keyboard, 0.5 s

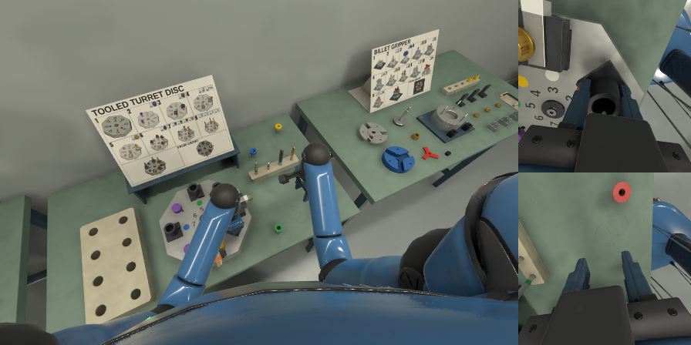R 159 746 379, 0 100 0, 43 0 -90, 46. L -89 780 267, 0 100 0, 42 0 -91, 38. Base. Head -11 58. Camera 1718, 0 85 53, 100 0 0

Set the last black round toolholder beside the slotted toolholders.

L> f27 x11
